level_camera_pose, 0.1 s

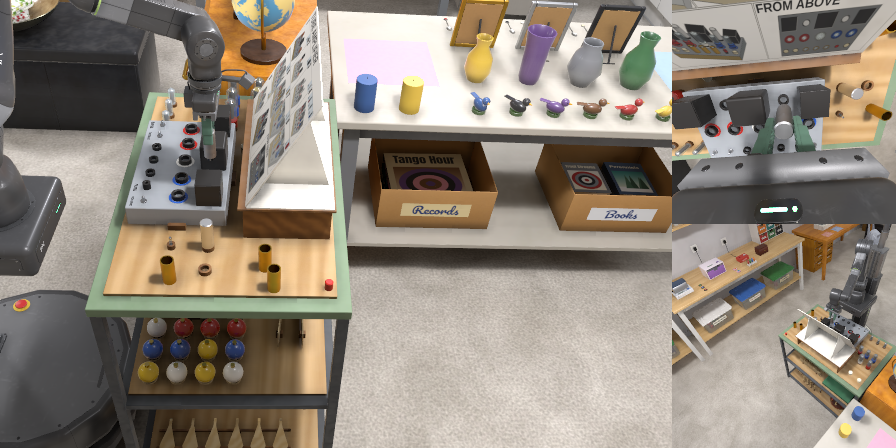R -218 871 1205, -1 100 -1, 4 -1 -100, 25. Base. Camera 1068, 5 68 73, 100 -7 0
R446718551499600499504499400025 B500500500

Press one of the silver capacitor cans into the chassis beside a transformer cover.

R446726552500600500504500400013
